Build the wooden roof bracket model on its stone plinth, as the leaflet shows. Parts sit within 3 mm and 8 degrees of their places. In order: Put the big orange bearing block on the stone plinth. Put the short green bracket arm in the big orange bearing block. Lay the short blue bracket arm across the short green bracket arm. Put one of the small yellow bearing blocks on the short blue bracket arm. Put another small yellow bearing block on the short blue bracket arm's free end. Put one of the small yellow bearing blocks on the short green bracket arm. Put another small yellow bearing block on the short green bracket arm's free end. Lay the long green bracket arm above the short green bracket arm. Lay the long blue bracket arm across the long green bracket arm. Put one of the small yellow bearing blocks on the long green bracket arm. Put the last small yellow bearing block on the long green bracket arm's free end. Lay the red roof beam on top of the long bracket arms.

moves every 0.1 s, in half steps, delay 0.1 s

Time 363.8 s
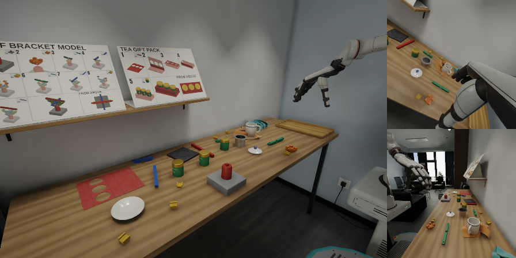C520 R660553506500600500444500583136t521485675i530648677m506649678r482650673l460647646e704480381

hold
Ri499500500m500498500
Ri497500500m500473498r500485502l500497502
Ri494500500m501437479r501441491l502469509
Ri493500499m502423446r502416458l509424494
Rm503445439r503430424l510414454
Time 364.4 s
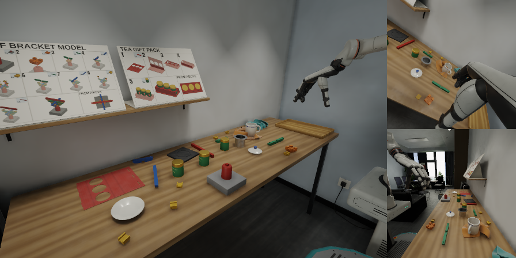C520 R660553506500600499444500583110t521484675i524647677m507584654r483588661l464609655e704480381

Rm502477457r501468434l506446436
R500500500m501495484r501495466l501486452
Rm500499491r501500492l500501478
Ri500501500m500500493r501500498l501501493
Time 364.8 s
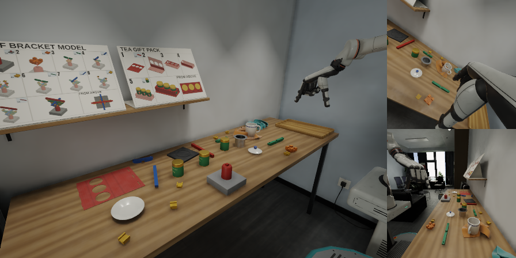C520 R660553506500600500444500583097t521484675i522643678m509562611r485557596l469555590e704480381

R497492509500494500500t500506501i500496500m500500495l501501495
R491480524500484500500t500511501i500490500
R483474542500474500500t500513501i500488500
R478480550500468500500t500513500i500489499
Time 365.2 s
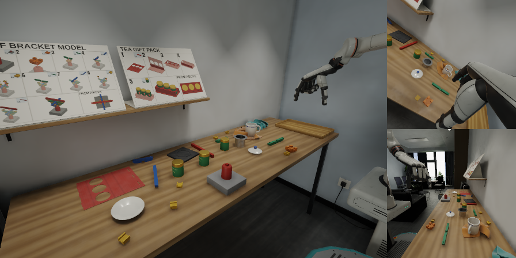C520 R657549511500600500435500576081t522495677i522633678m509562606r486557594l469556585e703479388

R478492550500464500500t499512500i499488500
R479506549499464501500t499512500i499488500
R480520545500464503500t500513500i500487500
R481532537500464503500t500512500i500489500
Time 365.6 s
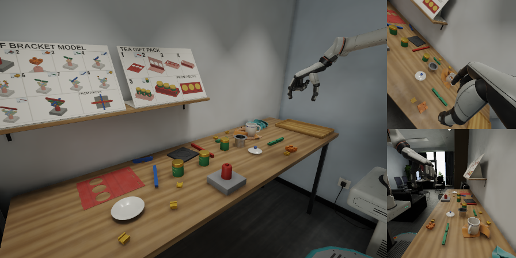C520 R652550521501600499416501555058t521510677i521618678m509562606r486557594l469556585e699479406

R485540530501464501500t500511500i500495500
R488550524501464501500t500501500i500497500r500501499
R491562516500464503500t501510500i501487499m500500497r500501497l501500497
R493570507499464501500t500502500i500499500m501500500r500500499l501500500
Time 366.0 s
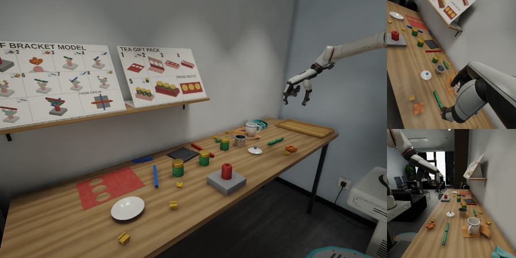C520 R649561527500600500404500529045t521519677i522609678m509562605r486557593l470556584e697482421

R496578499500464500500t500508499i500494499m500500499l501500500
R497584494501464501500t500499500i499506500m500500502r500500502l500499502
R501594487500464500500r500500501
R505598480500466500500i500505501m500500501
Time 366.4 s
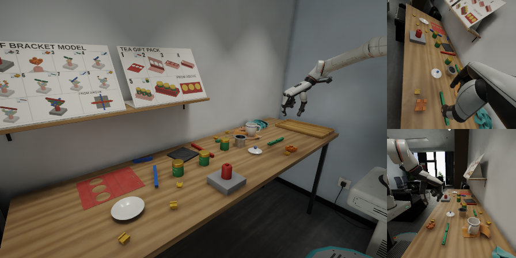C520 R648580526500600500400500501040t521524676i521609678m509562605r486557594l470555585e696486433

R506600473499466501500
R508602471499466501500t500499500
R509602470500466500500
R507596469500468500500
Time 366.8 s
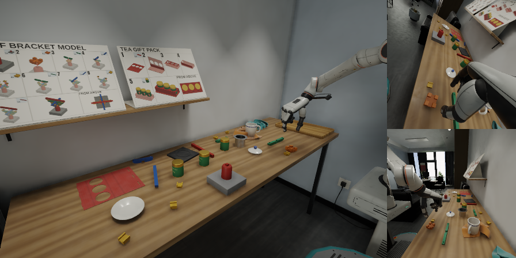C520 R649600521500600500402500478043t521523677i521611678m509562606r486557594l470555585e695490441

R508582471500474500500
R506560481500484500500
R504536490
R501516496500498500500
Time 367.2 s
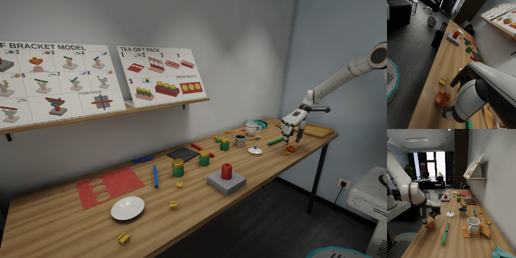C520 R651618516500600500408500462043t521522677i521611678m509562606r486557594l470555585e693496449

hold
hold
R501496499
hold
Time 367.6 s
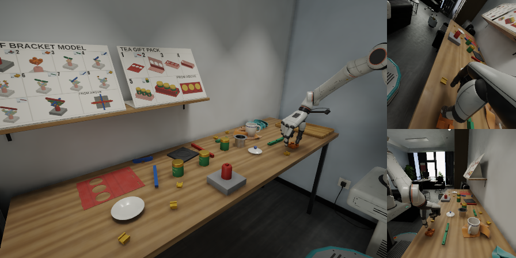C520 R651618516500600500408500461043t521522677i521611678m509562606r486557594l470555585e693496450

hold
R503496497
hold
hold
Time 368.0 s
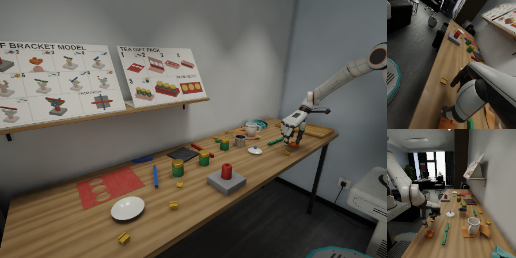C520 R651618516500600500408500461043t521522677i521611678m509562606r486557594l470555585e693496449

R503496500
R507482510500498500500
R516470524500496500500
R530466541500492500500
R538476553500490500500
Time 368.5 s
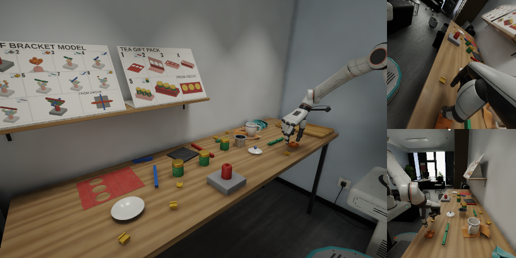C520 R653614519499600500408499460043t521522677i521611678m509562606r486557594l470555585e694496450

R541498552499490499500
R537522545499492499500
R524532528500494500500
R513530512
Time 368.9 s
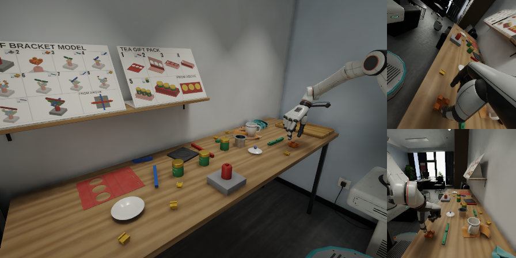C520 R661615531499600499412499453043t521522677i521611678m509562606r486557594l470555585e696505460

R504516501
hold
hold
R500516500501500499500
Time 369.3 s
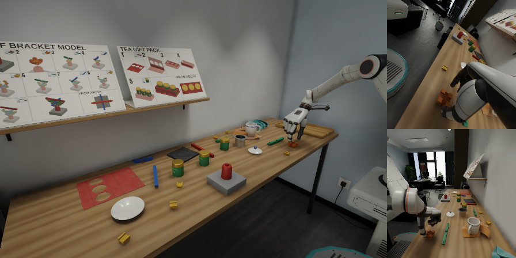C520 R662618532499600499412499452043t521522677i521611678m509562606r486557594l470555585e697506461

R500534500501502499500
R499540499501502499500
R500532500t500504500i500497500
R500520500t500506500i500495500
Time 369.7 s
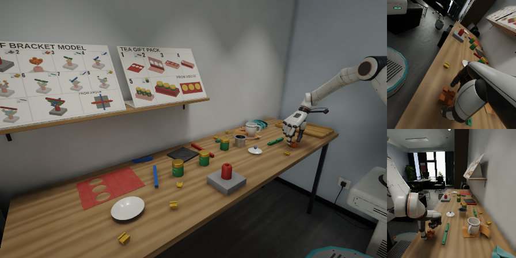C520 R662625532500600500412500453043t521522677i521611678m509562606r486557594l470555585e696509464

R500508497t500506500i500495500
Rt500505500i500494500
Rt500504500i500494500
R500498500t500504500i500494500
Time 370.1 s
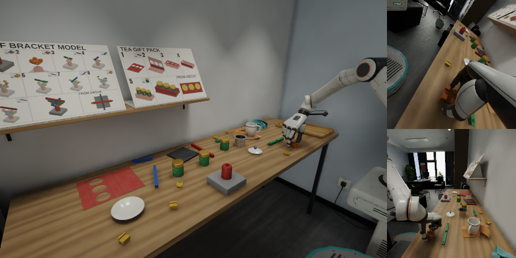C520 R662627532500600500412500453033t522529677i522604678m509562606r486557594l470555585e696509464

Rt500504500i500494500
Rt500504500i500494500
Rt500504500i500498500
Rt500503499i500495499l501501499
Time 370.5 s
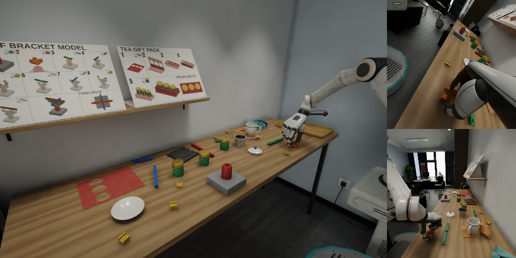C520 R662627532500600500412500453027t521533677i522599679m509562605r486557594l470555585e696509464

Rt501509498i501489497m500500496r500501496l501501497
Rt501516497i502482496m500499495r500500496l501501496
Rt501517497i502483496r500500496
Rt501518496i502483496m500500495r500500496l501501496
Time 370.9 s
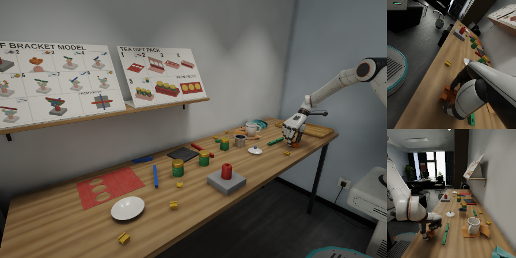C520 R662627532500600500412500453024t521533677i522597678m509561601r486557590l470556581e696509464

R500498497m500500495r500500496
Rr500501496l501501497
Rm500500496r500501496l500501497
Rm500500496r500501496l500500497
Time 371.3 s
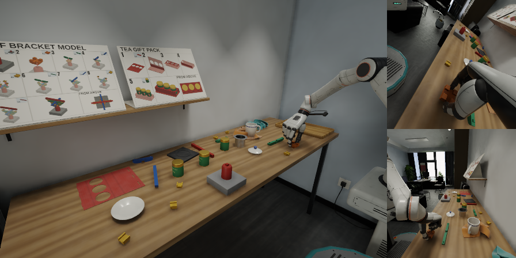C520 R662627532500600500412500453024t521534676i522597678m509561596r486558585l470558577e696509464

Rm500500496r499501496l500501497
R500488497m500501496r499501496l500501497
R500472497
R500456497m500502498r500502498l500501498
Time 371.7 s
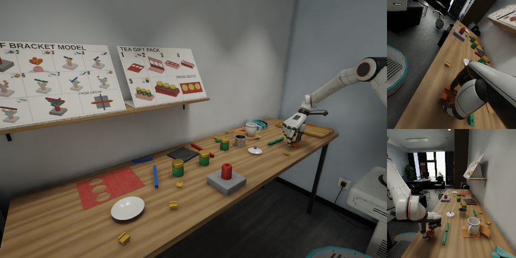C520 R662625532500600500412500453025t521534676i522597678m509562591r486558581l469559574e696509464

R501452499
R500462500
hold
R500496497
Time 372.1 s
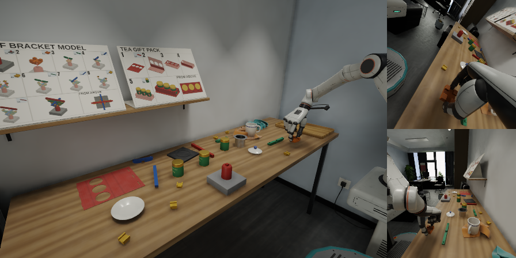C520 R662617532500600501412501453025t521534676i522597678m509563589r486560580l469560572e696505461

hold
hold
R478488482
R454476465500498500500
R435466450
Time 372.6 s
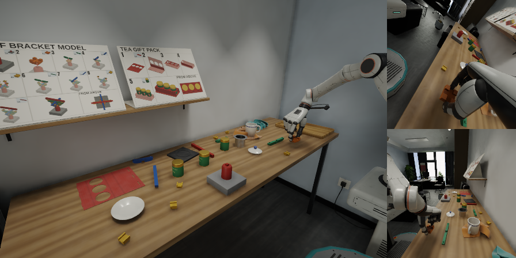C520 R659615530500600500412500453025t521534676i522597678m509563589r486560580l469560572e694503458

R427462440500498500500
R420462436500496500500
R422462437499496501500
R417460436499496501500
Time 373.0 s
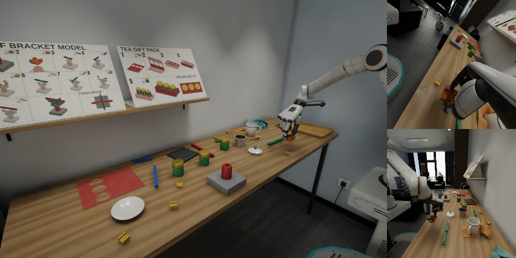C520 R645609519501600501413501451025t521534676i522597678m509563589r486560580l469560572e690497450

R419462435
R420464436499498501500
R420464436497496503500
R419466435
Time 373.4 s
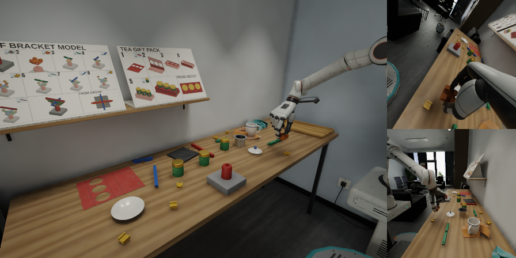C520 R626601505502600500414502449025t521534676i522597678m509563589r486560580l469560572e685491439

R419468435500496503500
R419468435500496503500
R420470436
R419472435497498503500
